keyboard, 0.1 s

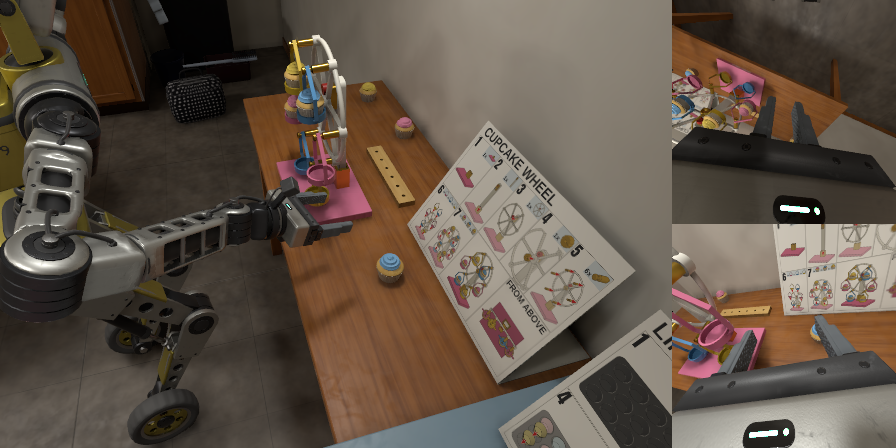R -8 590 641, 78 35 51, 53 5 -85, 82. L -411 396 1106, 30 94 -16, -32 26 91, 24. Base. Camera 768, 0 70 72, 100 0 0

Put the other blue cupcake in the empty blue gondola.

R> d12 f20 s7 k2 e2 j2
